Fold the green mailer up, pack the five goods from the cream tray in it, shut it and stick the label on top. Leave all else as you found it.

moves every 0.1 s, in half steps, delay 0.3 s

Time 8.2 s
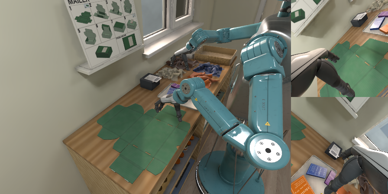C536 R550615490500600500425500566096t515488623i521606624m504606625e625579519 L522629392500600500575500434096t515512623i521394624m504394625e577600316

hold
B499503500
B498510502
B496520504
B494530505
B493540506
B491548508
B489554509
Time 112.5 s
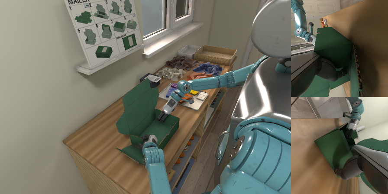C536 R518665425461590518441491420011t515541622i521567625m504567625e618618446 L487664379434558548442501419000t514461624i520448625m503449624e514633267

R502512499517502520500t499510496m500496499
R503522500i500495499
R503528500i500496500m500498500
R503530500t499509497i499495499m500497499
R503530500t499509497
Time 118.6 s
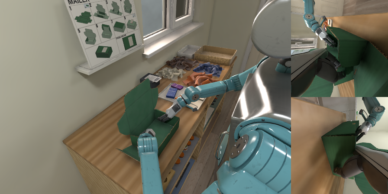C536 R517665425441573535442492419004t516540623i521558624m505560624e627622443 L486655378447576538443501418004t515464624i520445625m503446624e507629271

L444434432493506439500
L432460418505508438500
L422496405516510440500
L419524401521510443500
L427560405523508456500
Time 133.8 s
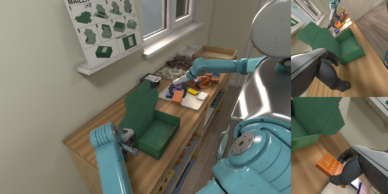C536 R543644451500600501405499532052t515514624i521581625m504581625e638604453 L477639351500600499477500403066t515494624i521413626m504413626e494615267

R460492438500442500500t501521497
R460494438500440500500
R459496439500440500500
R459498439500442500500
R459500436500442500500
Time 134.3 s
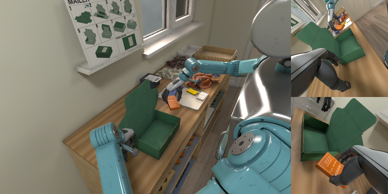C536 R532642434500600500402500479052t515513625i521580625m504581625e625607454 L477639351500600499477500403066t515494624i521413626m504413626e494615267

R459500436500442500500
R459500436500442500500
R455500434500448500500
R446506418500468500500
R437514402
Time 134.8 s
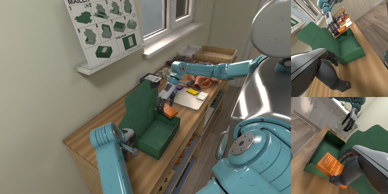C536 R521641418500600500426500432052t515514625i521580625m504581625e605609451 L477639351500600499477499403066t515494624i521413626m504413626e494615267

R434522397
R439534408
R459570439
R479602471
R494594492
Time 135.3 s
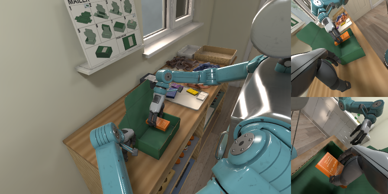C536 R505645393500600500446500416052t515514625i521580625m504581625e580612436 L477639351500600499477499403066t515494624i521413626m504413626e494615267

R499562498500500503500 L500500500
R500534500
R500520500
hold
R501510502
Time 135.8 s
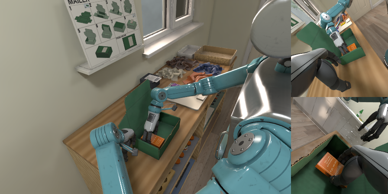C536 R501663387500600500446500416052t515514625i521580625m504581625e579618430 L477639351500600499477500403066t515494624i521413626m504413626e494615267

hold
hold
R500500500500500500500
hold
hold
hold
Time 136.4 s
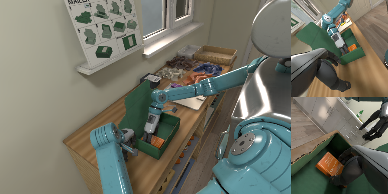C536 R501665387499600500446499416052t515513625i521580625m504581625e580618429 L477639351500600499477500403066t515494624i521413626m504413626e494615267

R500500500
Rt502521497
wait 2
Rt502520497i500488499m500494499
Rt501510499i500494500m500497500
Rt500499500i499500500m500501500
Ri500501500
Rt500499500i500502500m500502500
Rt500499500i500502500m500502500
Rt500497500i500503500m500503500
Rt500492500i500506500m500506500
Rt500494500
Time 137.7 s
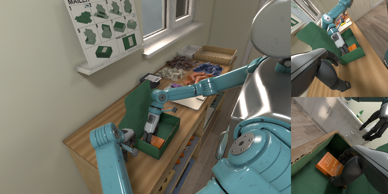C536 R501664387499600500446499416057t515511625i521583625m504583626e580618429 L477639351500600499477500403066t515494624i521413626m504413626e494615267

hold
hold
R500486500
R501466502502500499500
R505436507t500501500
R510410515
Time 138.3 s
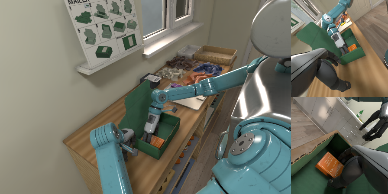C536 R501665387499600500446499416069t515504625i521588625m504589625e580618429 L477639351500600499477500403066t515494624i521413626m504413626e494615267

R527416542
R550446577
R565472601499502498500
R570480608499504498500
R570486608499520498500
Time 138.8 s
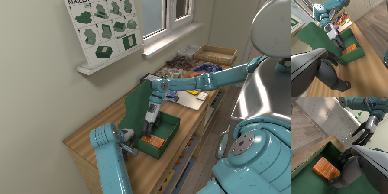C536 R504648390499600501446500416069t515505625i521589625m504589625e580613435 L477639351501600500477500403066t515494624i521413626m504413626e494615267

R571494606499540498500
R570500608499554498500
R567502607500558500500
R558506609500560500500
R549510613502560499500
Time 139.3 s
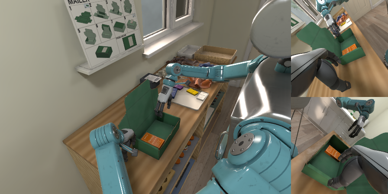C536 R523643420499600500430499428069t515505625i521589625m504589625e610610451 L477639351501600500477500403066t515494624i521413626m504413626e494615267

R544512616500560497500
R542514617500560500500e565468508
R536516619500558500500
R527516623500554500500
R515520624500552500500
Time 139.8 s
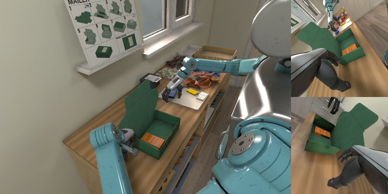C536 R536644447500600500405500470069t515505625i521589625m504589625e629605454 L477639351501600500477500403066t515494624i521413626m504413626e494615267

R505524627502550499500
R498536614502544499500
R495550597503536500500
R497546564503524500500
R498524528
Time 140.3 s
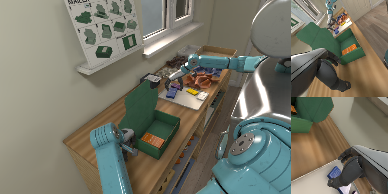C536 R542649479500600499402500519069t515505625i521589625m504589625e634602455 L477639351500600500477500403066t515494624i521413626m504413626e494615267

hold
R499500498500500500500
hold
hold
R497516502
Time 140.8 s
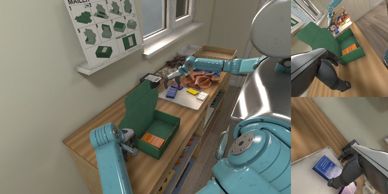C536 R541657494500600500407500536069t515505625i521589625m504589625e629605454 L477639351500600499477500403066t515494624i521413626m504413626e494615267

R496532505
R498544504
R500542503
R500526500
hold
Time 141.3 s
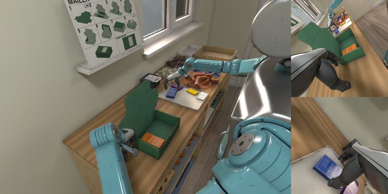C536 R541660494500600500407500536069t515505625i521589625m504589625e627606454 L477639351500600500477500403066t515494624i521413626m504413626e494615267

hold
hold
Rt500502500i500497500m500497500
Rt500507500i500492500m500492500
Rt500511500i500489500m500489500
R501496502t500502500i500498500m500499500
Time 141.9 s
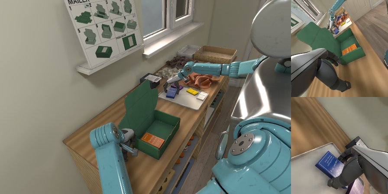C536 R541666494500600500407500536069t515505625i521589625m504589625e626609453 L477639351500600500477500403066t515494624i521413626m504413626e494615267

R501476502t501511499i500493499m500497499
R501450494t501522496i500487498m500494498
R499432464502490499500t502529494i500482497m501490498
R499426427500480500500
R501438398500466500500t502528494i499479496m500488498
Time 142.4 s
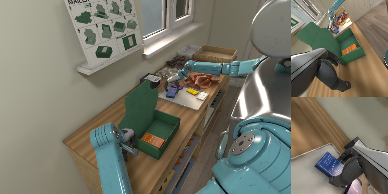C536 R541661494500600500407500536053t515513624i521581625m504582625e628607454 L477639351500600499477500403066t515494624i521413626m504413626e494615267

R503454384500454500500t502525495i499480497m500488498
R498466381499448498500t501524495i499481497m500489498
R490470379497446500500t501522496i500484498m500491499
R475478380497442500500t501520497i500487498m500493499
R463484379497440500500t501519498i500488499
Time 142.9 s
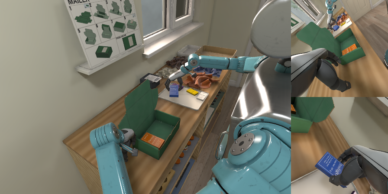C536 R541647472500600501401499510051t515514624i521580625m504580625e635602455 L477639351500600500477500403066t515494624i521413626m504413626e494615267

R458488380500440500500t501517498i499489499
R457488381500442500500t501517498m500494499
R450490386500442500500
R441494390497442500500
R434498395497442500500
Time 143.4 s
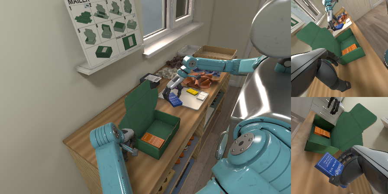C536 R534642441500600501408500460052t515513625i521580625m504580625e627605455 L477639351500600499477500403066t515494624i521413626m504413626e494615267

R432500394500444500500e383506468
R432504394500460500500t501519498i500488499e393502461
R432510394500478500500
R432514394500490500500
R433520400
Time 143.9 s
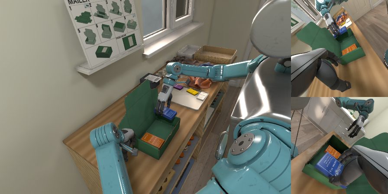C536 R518642413500600500440500420052t515513624i521580625m504580625e600610449 L477639351500600499477499403066t515494624i521413626m504413626e494615267

R450550423
R467578450
R484576477
R495556493
R500534500
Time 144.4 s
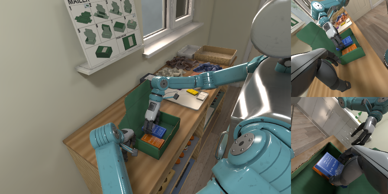C536 R502650389501600501446501416052t515513625i521580626m504580625e579612435 L477639351500600499477500403066t515494624i521413626m504413626e494615267

R501520502
R501510502
hold
hold
R500500500500500500500
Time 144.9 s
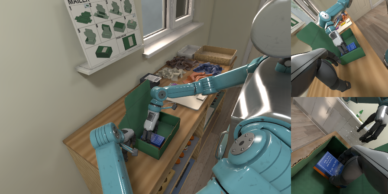C536 R501660387500600500446500416052t515513625i521580626m504581625e579617430 L477639351500600500477500403066t515494624i521413626m504413626e494615267

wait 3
Rt500512499i500492499m500496499
Rt500502500i500499500m500499500
Rt500499500i500501500m500501500
Rt500499500i500502500m500502500
Rt500499500i500502500m500502500
Rt500498500i500503500m500503500
Rt500494500i500506500m500505500
Rt500495500i500505500
Rt500497500
hold
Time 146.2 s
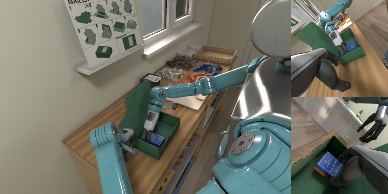C536 R501660387500600500446500416059t515509625i521583626m504584626e579617430 L477639351500600499477500403066t515494624i521413626m504413626e494615267

R500492500
R500468500t500501500
R501448502
R501440502
R500448500
R500472500
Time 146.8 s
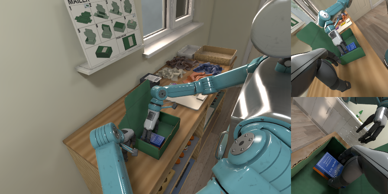C536 R501658387500600500446500416067t515506625i521587626m504587626e579616430 L477639351500600499477500403066t515494624i521413626m504413626e494615267

hold
hold
R529492543t500497500i500503500m500503500
R556482585t500491500i500509500m500509500
R571476609t500486500i500514500m500514500
